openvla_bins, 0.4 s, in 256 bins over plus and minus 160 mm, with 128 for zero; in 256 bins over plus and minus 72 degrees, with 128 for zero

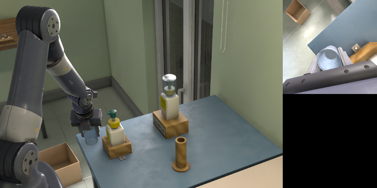R -197 152 1454, 6 67 74, 100 -3 -5, 48. Base. Camera 902, -6 -86 -51

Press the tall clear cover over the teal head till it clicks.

127 109 116 128 128 128 104 128 128 128
